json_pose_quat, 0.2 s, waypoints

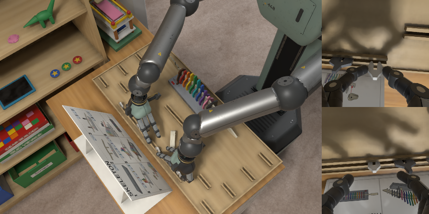R 748 -103 73, 18 3 -98, -2 100 3, 73, tips 0 -46 145, 23 102 129, 0 44 147, -23 101 131. L 746 158 56, 17 -3 -98, 0 100 -3, 22, tips 0 21 145, 23 -101 131, 0 -19 146, -23 -103 129. Base. Camera 971 438 1258, -25 -40 -88, -79 61 -5
{"right": {"position": [0.748, -0.103, 0.073], "rotation": [0.091, -0.008, 0.996, 0.015], "gripper": 0.073, "thumb": [0.000, -0.046, 0.145], "index": [0.023, 0.102, 0.129], "middle": [0.000, 0.044, 0.147], "ring": [-0.023, 0.101, 0.131]}, "left": {"position": [0.746, 0.158, 0.056], "rotation": [0.087, 0.001, 0.996, -0.013], "gripper": 0.022, "thumb": [0.000, 0.021, 0.145], "index": [0.023, -0.101, 0.131], "middle": [0.000, -0.019, 0.146], "ring": [-0.023, -0.103, 0.129]}, "base": [0.000, 0.000, 0.000]}

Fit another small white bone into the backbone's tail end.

{"right": {"gripper": 0.074, "thumb": [0.000, -0.047, 0.145], "index": [0.023, 0.102, 0.130], "middle": [0.000, 0.044, 0.146], "ring": [-0.023, 0.103, 0.129]}, "left": {"position": [0.722, 0.157, 0.094], "rotation": [0.081, 0.088, 0.993, -0.022], "gripper": 0.006, "thumb": [0.000, 0.010, 0.141], "index": [0.023, -0.093, 0.137], "middle": [0.000, -0.001, 0.140], "ring": [-0.023, -0.095, 0.135]}}
